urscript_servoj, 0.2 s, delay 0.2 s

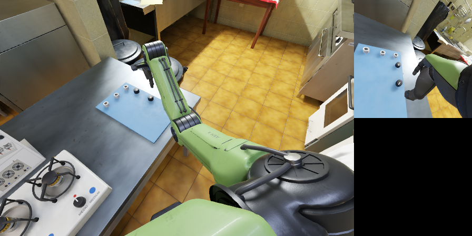R joints 45 1 78 -87 1, 687 -160 181, -3 0 -100, 100 -1 -3, 34, tips 15 13 124, 15 80 125, 7 44 74, -10 40 66. Torso joints 807. Base. Head -26 54. Camera 118 -32 672, 52 -25 -81, -44 -90 0
servoj([0.7864, 0.0093, 1.3579, -1.5229, 0.0090])
rq_move(164)
set_thumb([0.015, 0.013, 0.124])
set_index([0.015, 0.080, 0.125])
set_middle([0.007, 0.044, 0.074])
set_ring([-0.010, 0.040, 0.066])
set_torso([0.807])
set_base([0.000, 0.000, 0.0000])
set_head([-0.4512, 0.9506])

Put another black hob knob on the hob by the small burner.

servoj([0.7787, 0.0085, 1.3777, -1.5319, 0.0089])
set_thumb([0.016, 0.013, 0.124])
set_index([0.015, 0.081, 0.126])
set_ring([-0.010, 0.041, 0.065])
set_base([0.051, -0.001, -0.0237])
